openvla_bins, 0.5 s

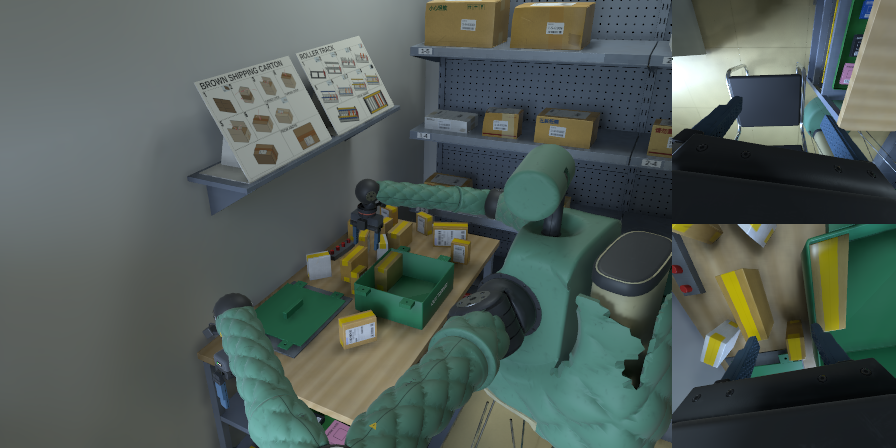R 109 71 1967, 0 88 47, 85 25 -46, 73. L -207 378 1253, 6 90 44, 69 -35 63, 110. Base. Camera 1103, -5 -90 -44

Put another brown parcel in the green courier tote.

80 124 144 122 133 119 168 128 128 128 128 128 128 255 128 128 128
